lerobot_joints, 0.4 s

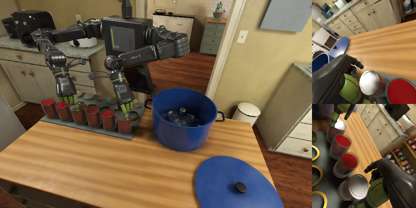R joints 84 34 -90 94 77 -52 15, 536 -50 124, -1 0 -100, 67 74 -1, 55, tips 15 -1 124, 15 94 125, 6 44 72, -10 40 65, -21 39 58. L joints 100 34 -111 105 62 -93 122, 514 195 126, 0 1 -100, -66 -75 -1, 55, tips 15 1 124, 15 -94 125, 6 -44 73, -10 -40 65, -21 -40 58. Torso joints 465. Base. Camera 995 482 596, -77 -21 -60, -30 95 5
{"right_j1.pos": 84.3, "right_j2.pos": 34.5, "right_j3.pos": -89.6, "right_j4.pos": 94.3, "right_j5.pos": 76.5, "right_j6.pos": -51.6, "right_j7.pos": 15.1, "right_grip.pos": 57, "right_thumb_x.pos": 15.3, "right_thumb_y.pos": -1.0, "right_thumb_z.pos": 124.4, "right_index_x.pos": 14.8, "right_index_y.pos": 94.1, "right_index_z.pos": 125.4, "right_middle_x.pos": 6.4, "right_middle_y.pos": 43.5, "right_middle_z.pos": 72.4, "right_ring_x.pos": -9.7, "right_ring_y.pos": 40.1, "right_ring_z.pos": 64.6, "right_little_x.pos": -21.4, "right_little_y.pos": 39.1, "right_little_z.pos": 58.4, "left_j1.pos": 100.5, "left_j2.pos": 33.6, "left_j3.pos": -111.1, "left_j4.pos": 105.1, "left_j5.pos": 62.0, "left_j6.pos": -92.7, "left_j7.pos": 121.8, "left_grip.pos": 57, "left_thumb_x.pos": 15.1, "left_thumb_y.pos": 1.0, "left_thumb_z.pos": 124.4, "left_index_x.pos": 15.1, "left_index_y.pos": -94.2, "left_index_z.pos": 125.4, "left_middle_x.pos": 6.1, "left_middle_y.pos": -43.6, "left_middle_z.pos": 72.7, "left_ring_x.pos": -9.8, "left_ring_y.pos": -40.4, "left_ring_z.pos": 64.6, "left_little_x.pos": -21.2, "left_little_y.pos": -39.8, "left_little_z.pos": 58.3, "t1.pos": 465.0, "forward.pos": 0.0, "left.pos": 0.0, "turn_left.pos": 0.0}

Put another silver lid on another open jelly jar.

{"right_j1.pos": 85.5, "right_j2.pos": 44.9, "right_j3.pos": -89.3, "right_j4.pos": 111.4, "right_j5.pos": 72.5, "right_j6.pos": -54.4, "right_j7.pos": 24.0, "right_grip.pos": 58, "right_thumb_x.pos": 15.4, "right_thumb_y.pos": -2.2, "right_thumb_z.pos": 124.4, "right_index_x.pos": 14.9, "right_index_y.pos": 95.4, "right_index_z.pos": 125.3, "right_middle_x.pos": 6.4, "right_middle_y.pos": 43.6, "right_middle_z.pos": 73.4, "right_ring_x.pos": -9.7, "right_ring_y.pos": 40.1, "right_ring_z.pos": 66.1, "right_little_x.pos": -21.4, "right_little_y.pos": 39.1, "right_little_z.pos": 59.4, "left_j1.pos": 102.4, "left_j2.pos": 32.4, "left_j3.pos": -109.5, "left_j4.pos": 117.6, "left_j5.pos": 65.5, "left_j6.pos": -99.4, "left_j7.pos": 131.7, "left_grip.pos": 59, "left_thumb_x.pos": 15.1, "left_thumb_y.pos": 2.5, "left_thumb_z.pos": 124.4, "left_index_x.pos": 15.1, "left_index_y.pos": -95.2, "left_index_z.pos": 125.3, "left_middle_x.pos": 6.1, "left_middle_y.pos": -43.7, "left_middle_z.pos": 73.7, "left_ring_x.pos": -9.8, "left_ring_y.pos": -40.4, "left_ring_z.pos": 65.7, "left_little_x.pos": -21.2, "left_little_y.pos": -38.8, "left_little_z.pos": 59.3, "t1.pos": 466.7, "forward.pos": 0.0, "left.pos": 0.0, "turn_left.pos": 0.0}
